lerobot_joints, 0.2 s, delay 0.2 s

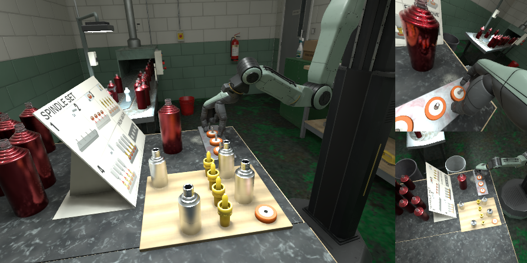R joints -6 5 113 -29 -96 66, 577 -36 41, 15 12 -98, 42 -90 -5, 35, tips 19 18 149, 20 93 150, 8 52 84, -14 50 72. Torso joints 736. Base. Camera 849 704 391, -25 -88 -41, -96 29 -4
{"j1.pos": -5.6, "j2.pos": 5.5, "j3.pos": 113.0, "j4.pos": -28.9, "j5.pos": -95.7, "j6.pos": 65.6, "grip.pos": 30, "thumb_x.pos": 19.0, "thumb_y.pos": 18.4, "thumb_z.pos": 148.9, "index_x.pos": 19.6, "index_y.pos": 92.8, "index_z.pos": 150.0, "middle_x.pos": 8.4, "middle_y.pos": 51.8, "middle_z.pos": 83.5, "ring_x.pos": -13.5, "ring_y.pos": 50.3, "ring_z.pos": 72.4, "t1.pos": 735.5, "forward.pos": 0.0, "left.pos": 0.0, "turn_left.pos": 0.0}

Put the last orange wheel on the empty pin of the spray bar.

{"j1.pos": -8.1, "j2.pos": 6.9, "j3.pos": 118.5, "j4.pos": -30.1, "j5.pos": -101.0, "j6.pos": 66.9, "grip.pos": 32, "thumb_x.pos": 19.1, "thumb_y.pos": 17.9, "thumb_z.pos": 148.9, "index_x.pos": 19.6, "index_y.pos": 93.4, "index_z.pos": 150.0, "middle_x.pos": 8.4, "middle_y.pos": 52.7, "middle_z.pos": 89.6, "ring_x.pos": -13.5, "ring_y.pos": 48.1, "ring_z.pos": 79.2, "t1.pos": 735.5, "forward.pos": -0.2, "left.pos": 0.0, "turn_left.pos": 0.0}
